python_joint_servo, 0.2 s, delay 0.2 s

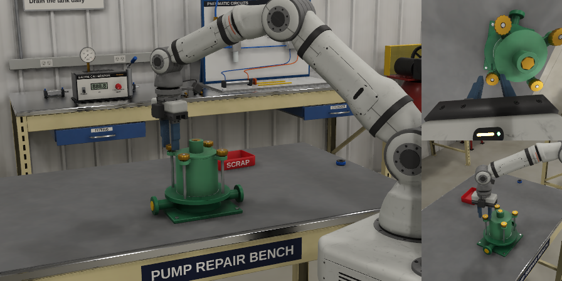R joints -14 43 70 0 68 108, 697 155 174, 0 0 -100, -100 8 0, 37. Torso joints 569. Camera -557 1069 544, 74 -63 -23, -65 -76 -2
arm.servo_j([-0.239, 0.748, 1.215, -0.002, 1.181, 1.889])
arm.gripper.move(0.037)
torso.move(0.569)

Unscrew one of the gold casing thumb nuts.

arm.servo_j([-0.240, 0.748, 1.217, -0.005, 1.178, 1.936])
arm.gripper.move(0.018)
